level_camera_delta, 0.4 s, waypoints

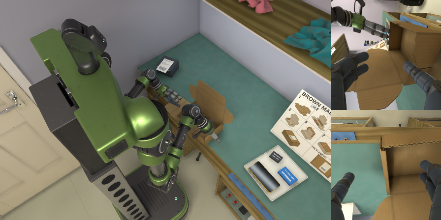R 107 1264 704, 21 95 21, -65 -3 76, 115, tips 0 -65 146, 12 66 147, -12 68 147. L -58 1230 905, 74 17 -65, -6 98 18, 60, tips 0 39 145, 12 -38 147, -12 -38 147. Base. Camera 2121, -9 82 57, 99 11 0

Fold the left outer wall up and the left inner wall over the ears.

R445489555506444498501t500498500i500500500m500499500 L435542515488493497501t500500500i500500500m500500500
